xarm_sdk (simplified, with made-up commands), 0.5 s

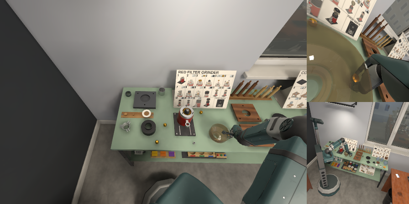R 601 134 16, 0 0 -100, 98 21 0, 14, tips 16 26 124, 15 68 126, 6 43 74. Base. Head 49 54. Camera -12 228 861, 38 44 -81, 76 -65 0
arm.set_servo_cartesian([600.9, 134.3, 15.8, -179.9, -0.1, 102.3])
arm.set_gripper_position(128)
arm.move_thumb(15.6, 26.2, 124.1)
arm.move_index(15.1, 67.8, 125.6)
arm.move_middle(6.5, 43.4, 74.2)
base.move(0.0, 0.0, 0.0)
head.move(49.4, 54.4)

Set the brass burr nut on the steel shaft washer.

arm.set_servo_cartesian([600.9, 134.3, 16.1, -179.9, 0.0, 102.2])
arm.set_gripper_position(0)
arm.move_thumb(16.0, 32.8, 123.4)
arm.move_index(15.9, 58.8, 124.0)
arm.move_middle(6.5, 43.5, 73.2)
